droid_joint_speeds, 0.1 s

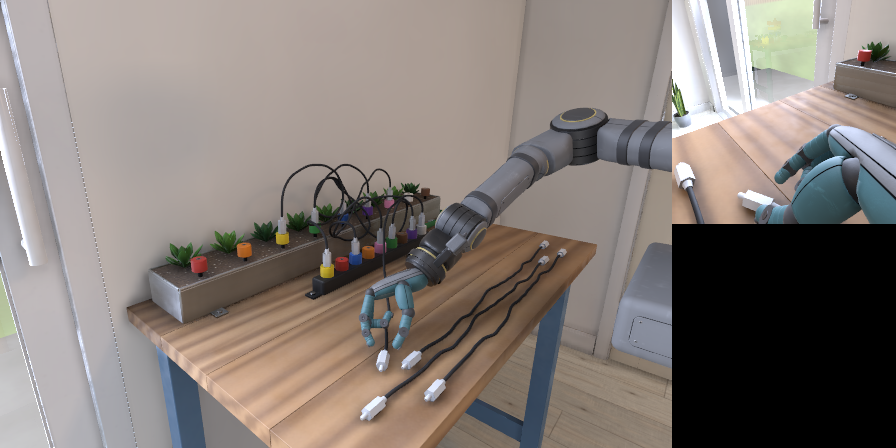R joints 24 84 67 105 -111 13 85, 413 368 28, -37 60 -71, 87 49 -4, 13, tips 12 21 104, 13 58 105, 5 36 62. Torso joints 545. Base. Camera 128 773 354, 65 -70 -30, -73 -68 -1

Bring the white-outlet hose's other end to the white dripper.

[-0.04, 0.08, -0.04, -0.08, -0.05, -0.03, -0.02, 0.84, 0.000, 0.000, 0.000, 0.000, 0.000, 0.000, 0.000, 0.000, 0.000, 0.000, 0.000, 0.000, 0.00]
